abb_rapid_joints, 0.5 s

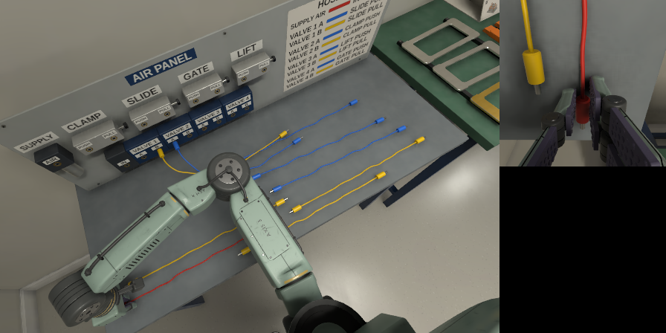R joints 4 98 -82 113 97 -84 20, 495 400 21, 0 17 -98, -100 0 0, 13. Torso joints 602. Base. Camera 338 38 753, 42 -15 -89, -48 -88 -8
MoveAbsJ [4.3,97.7,-82.5,113.2,96.8,-84.3,20.1], vmax, fine, tool0;
g_MoveTo 12.7;
Set_torso [601.7];
Set_base [0.0,0.0,0.0];

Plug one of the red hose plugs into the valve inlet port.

MoveAbsJ [8.9,102.5,-79.2,108.7,101.4,-88.4,31.0], vmax, fine, tool0;
g_MoveTo 0.0;
